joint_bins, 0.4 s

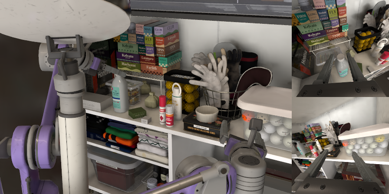R joints 40 -43 76 91 64 107, 350 -189 1338, 91 41 -7, 37 -87 -34, 80. L joints 36 -8 60 59 55 108, 479 320 1389, 84 -22 -50, -26 -97 0, 42. Torso joints 321. Camera -497 -502 1779, 76 55 -36, 57 -82 -4

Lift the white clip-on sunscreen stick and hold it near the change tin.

128 128 128 128 128 128 255 134 125 122 130 133 124 134 128
